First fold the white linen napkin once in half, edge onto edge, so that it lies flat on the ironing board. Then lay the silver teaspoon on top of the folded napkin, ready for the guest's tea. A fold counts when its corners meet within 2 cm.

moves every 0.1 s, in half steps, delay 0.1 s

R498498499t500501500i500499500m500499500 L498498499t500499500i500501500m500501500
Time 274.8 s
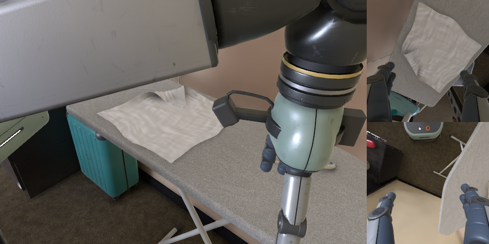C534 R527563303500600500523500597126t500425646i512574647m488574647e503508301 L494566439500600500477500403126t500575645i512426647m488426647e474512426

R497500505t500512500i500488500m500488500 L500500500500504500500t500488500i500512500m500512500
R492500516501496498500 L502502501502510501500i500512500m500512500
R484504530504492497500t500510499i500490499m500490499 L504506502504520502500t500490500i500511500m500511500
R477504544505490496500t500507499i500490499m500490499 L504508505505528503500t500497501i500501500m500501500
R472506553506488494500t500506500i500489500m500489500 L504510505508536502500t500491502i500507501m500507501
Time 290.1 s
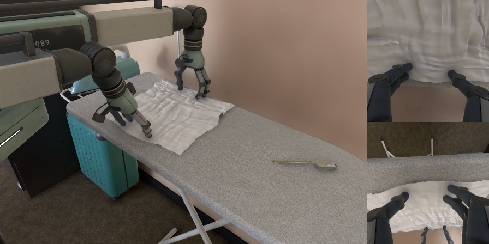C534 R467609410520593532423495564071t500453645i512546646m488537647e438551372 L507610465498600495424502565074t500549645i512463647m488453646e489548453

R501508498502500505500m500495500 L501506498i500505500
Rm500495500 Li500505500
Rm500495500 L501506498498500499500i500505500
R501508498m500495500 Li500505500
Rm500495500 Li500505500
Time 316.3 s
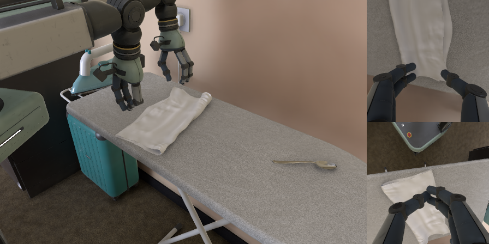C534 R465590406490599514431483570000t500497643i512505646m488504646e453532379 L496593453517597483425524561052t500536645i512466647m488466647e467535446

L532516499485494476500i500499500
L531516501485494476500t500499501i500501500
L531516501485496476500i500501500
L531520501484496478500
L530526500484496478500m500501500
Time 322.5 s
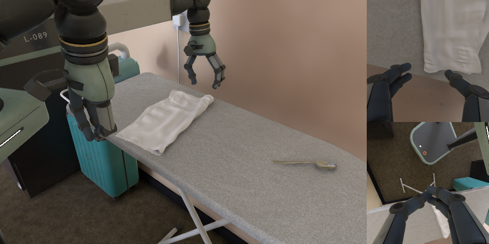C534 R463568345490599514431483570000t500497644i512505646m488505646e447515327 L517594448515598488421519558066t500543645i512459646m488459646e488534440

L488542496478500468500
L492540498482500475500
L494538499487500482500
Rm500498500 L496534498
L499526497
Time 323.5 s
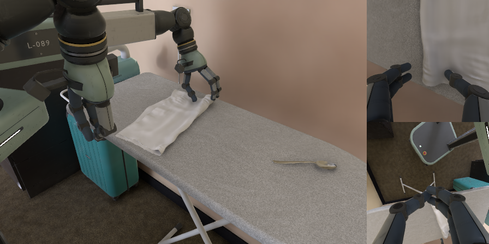C534 R463568345490599514431483570000t500497644i512505646m488504647e447515327 L517605446534591475427542554066t500542645i512459646m488459646e477549446

L524502485
L525502484t500500501
L524500485
L517490489
L510476494500500500500
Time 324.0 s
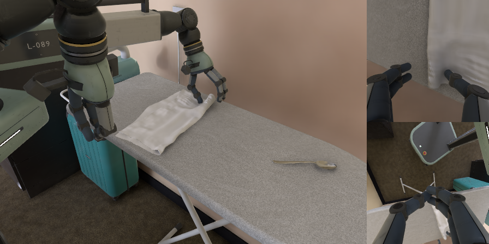C534 R463568345490599514431483570000t500497644i512505646m488504647e447515327 L522605444533591475426541554066t500542646i512459646m488459646e481548444

L507454499504500505500
L507434504511500513500
L511426506519500524500
L512426507523500530500
L514432507523500530500
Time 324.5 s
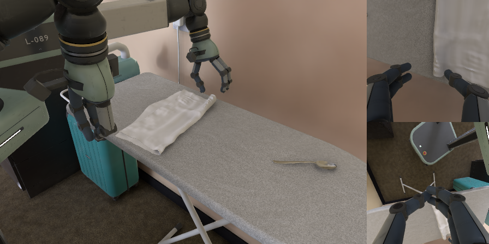C534 R463568345490599514431483570000t500497644i512505646m488504647e448515327 L524593445523596484423528557066t500542646i512459646m488459646e489536441

L511442508518500525500
L507462504511500517500
hold
L500494500
hold
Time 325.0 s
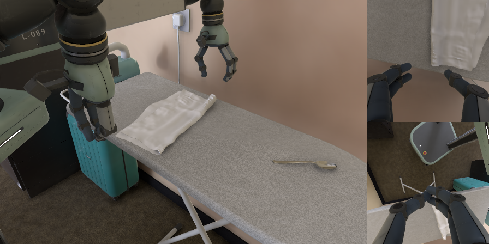C534 R463568345490599514431483570000t500497644i512505646m488504647e447515327 L525586446511599492420514558066t500542646i512459646m488459646e497528439

hold
L488504489498500499500
L470508480494500499500
L445516464489500499500
L427520454485502499500
L414526445481502497500
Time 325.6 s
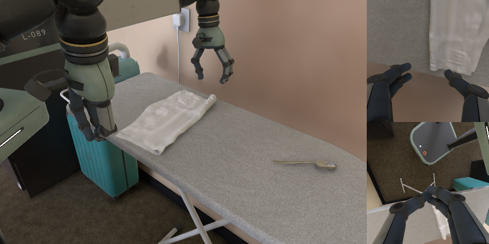C534 R463568345490599514431483570000t500497644i512505646m488504647e448515327 L519588442511599488420516558066t500542646i512459646m488459646e489531436

L408526442477502497500
L407528441477500497500
L407526441476502499500
L408526442478502499500
L414526445479502498500
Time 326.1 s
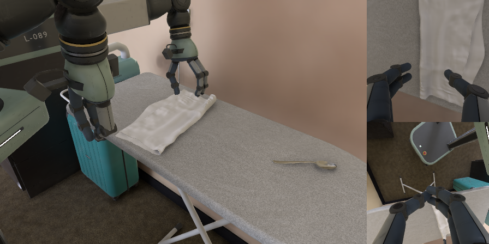C534 R463568345490599514431483570000t500497644i512505646m488504647e448515327 L501593431514595474421527555066t500542646i512459646m488459646e472536433

L428522453483500498500
L446516465489500499500
L468508479493500501500
R501498498
hold
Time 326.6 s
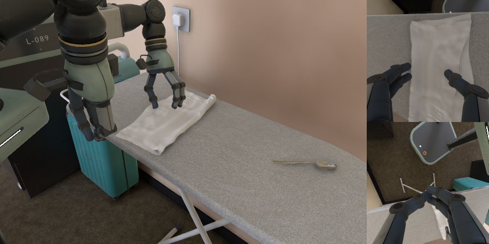C534 R463568345490599514431483570000t500497644i512505646m488504647e448515327 L487598422515592463422534552066t500542646i512459646m488459646e458542429

hold
L496504491
L489510483498502504500
L483518473497502505500
L479526466496502507500
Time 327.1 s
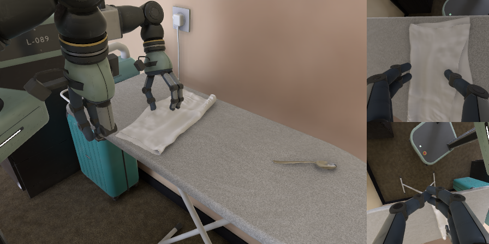C534 R463568345490599514431483570000t500497644i512505646m488504647e448515327 L485599420513591461422534552066t500542646i512459646m488459646e457544428

L482530470496502507500
L486530479
L494528490
L497522494
L496514491
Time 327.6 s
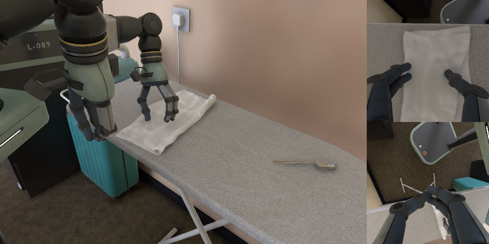C534 R463568345490599514431483570000t500497644i512505646m488504647e448515327 L482605415510591459421532552066t500542646i512459646m488459646e456548425

L491504486
L490504481
L488500480
L492490485t500503499
L498474490
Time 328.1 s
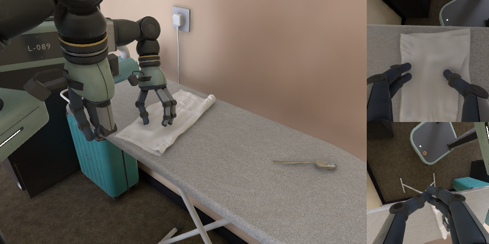C534 R463568345490599514431483570000t500497644i512505646m488504647e448515327 L480606413509591460421531553064t500540646i512459646m488459646e454549423

L507450495506500501500t500502500
L514430496513500505500
L521416495525500509500t500499500
L528412494532500512500t500499500
L528422494532500512500
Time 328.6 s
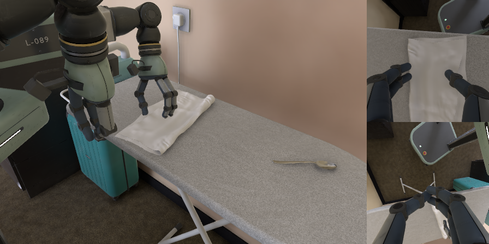C534 R463568345490599514431483570000t500497644i512505646m488504647e448515327 L482594412506595468420524555066t500543645i512459646m488459646e458536417

L525438495524500510500
L515462497515500506500
hold
hold
hold
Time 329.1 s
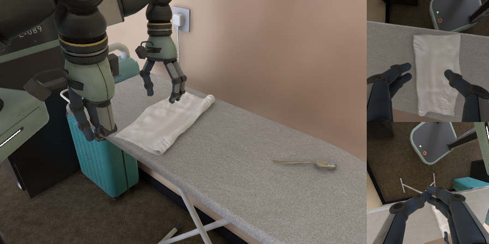C534 R463568345490599514431483570000t500497644i512505646m488504647e448515327 L486584412501598482419511558066t500542645i512459646m488459646e463528412

hold
Lt500505502i500495502m500495502
Lt500513503i500485503m500485503
Lt500523502i500475501m500474501
Lt500524499i500474498m500474498
Lm500482497
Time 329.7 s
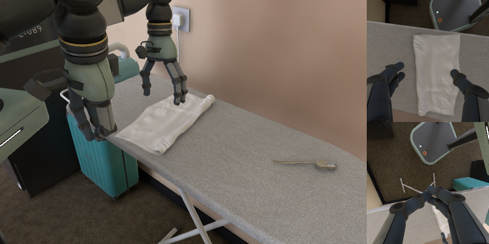C534 R463568345490599514431483570000t500497644i512505646m488504647e448515327 L486584412501598482419511558104t500560648i512439649m488439649e463528412

Lt500510498i500491498m500491498
Lt500507498
Lt500504499
L504498497t500496500i500507500m500507500
L517498493501504498500t500487500i500513500m500513500
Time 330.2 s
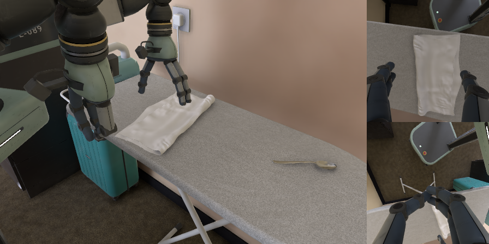C534 R463568345490599514431483570000t500497644i512505646m488504647e448515327 L486584412501598482419511558126t500574646i512428647m488428647e463528412

L535498485502510496500i500512500m500512500
L561498474502518492500t500490500i500511500m500511500
L583498463504526488500t500493500i500511500m500512500
L601498454506532485500t500494500i500512500m500512500
L609498452507536483500t500495500i500511500m500512500
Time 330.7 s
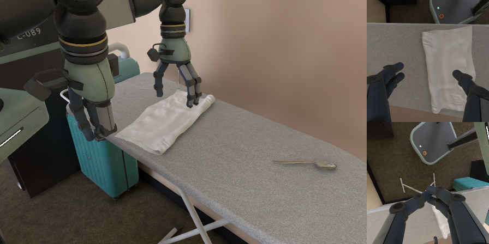C534 R463568345490599514431483570000t500497644i512505646m488504647e448515327 L497584407504599484427514567095t500559646i512446647m488446647e470528409

L610498450509538482500t500494499i500512495m500512494
L607498452509540482500t500492500i500512491m500512490
L604498453510540481500t500491500i500513485m500513485
L603498455509540482500t500490496i500511488m500511489
L600498456511540483500t500491492i500510493m500510494
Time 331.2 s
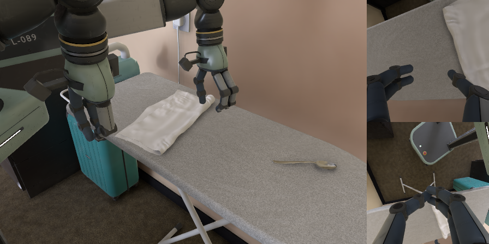C534 R463568345490599514431483570000t500497644i512505646m488504647e448515327 L521584397512599488452516586063t500548646i512467635m488468634e488528399

L600498456513540484500t500491489i500510498m500509498
L599500455514540482500t500488488i500505500m500505500
L601504454514538482500t500489491i500505500m500505500
L603510455514538482500t500492495i500504500m500504500
L606514454515538485500t500494499i500503500
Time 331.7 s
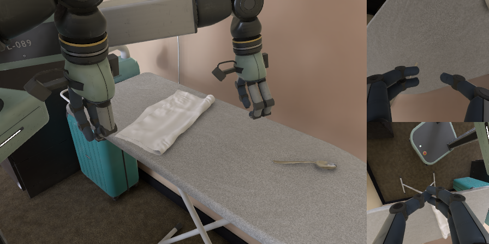C534 R463568345490599514431483570000t500497644i512505646m488504647e448515327 L543585388521598493481511598035t500530630i512478631m488478631e504528390

L607522452515538485500t500495500
L608530453516538486500t500495500
L604538453514534487500t500494498i500502499m500502499
L595540458513528489500t500499500i500501500m500501500
L574536467508518493500t500498499i500503499m500503499
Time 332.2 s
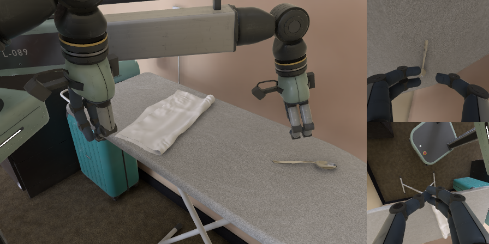C534 R463568345490599514431483570000t500497644i512505646m488504647e448515327 L569592377529596497511500599024t500521629i512481630m488481630e526535378

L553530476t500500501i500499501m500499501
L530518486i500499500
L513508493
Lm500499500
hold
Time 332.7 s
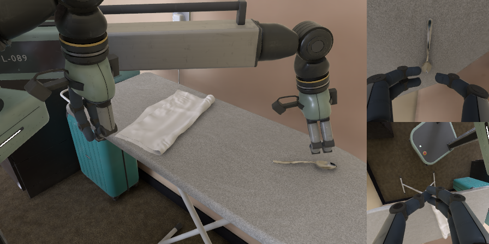C534 R463568345490599514431483570000t500497644i512505646m488504647e448515327 L576597374530595498515498599024t500522630i512480630m488480631e532539375

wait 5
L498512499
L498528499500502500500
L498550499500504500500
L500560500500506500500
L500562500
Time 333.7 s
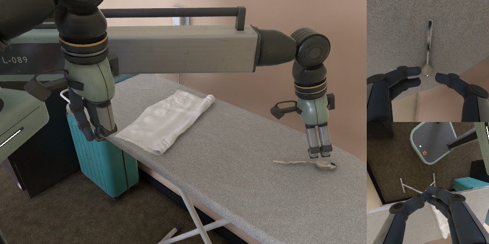C534 R463568345490599514431483570000t500497644i512505646m488504647e448515327 L576602374530595497516498599024t500522630i512480630m488480631e532545376

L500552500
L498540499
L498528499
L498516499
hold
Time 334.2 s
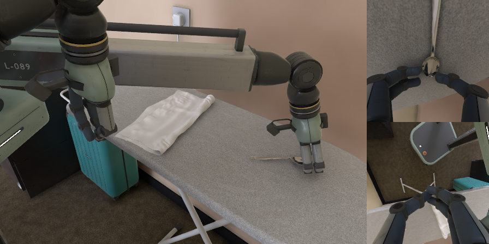C534 R463568345490599514431483570000t500497644i512505646m488504647e448515327 L576612374530595497518498598024t500522630i512480630m488480631e532552376

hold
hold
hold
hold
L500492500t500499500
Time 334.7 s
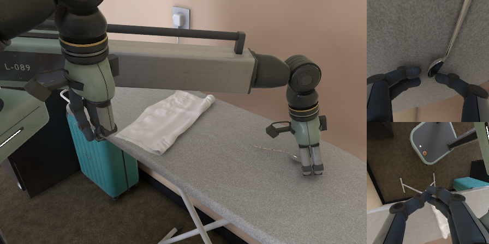C534 R463568345490599514431483570000t500497644i512505646m488504647e448515327 L576613374530595497518498598024t500521630i512480630m488480631e532553376

L500484500
L500478500
L497476501
L495470502t500501500
Rt500500499 L488462505
